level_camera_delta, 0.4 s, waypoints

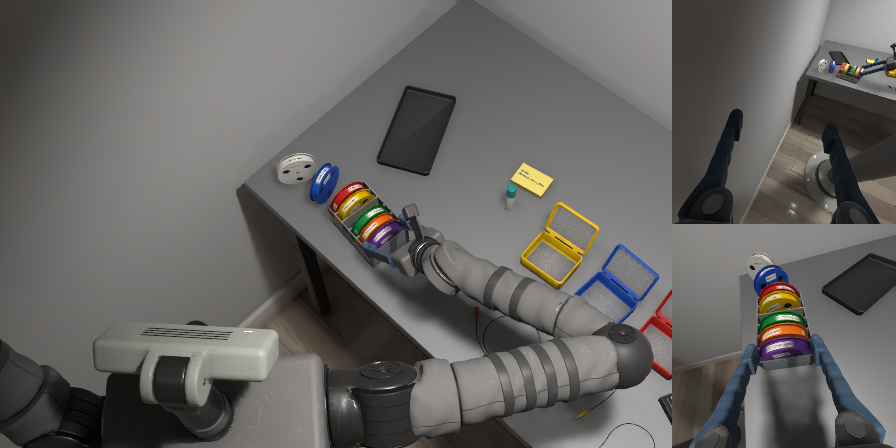R -56 1510 771, -46 64 61, 80 0 60, 81. L -810 1233 414, 34 52 78, 89 10 -45, 124. Camera 1594, -9 88 47, 99 11 0

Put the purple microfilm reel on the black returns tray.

R500479500500500500493
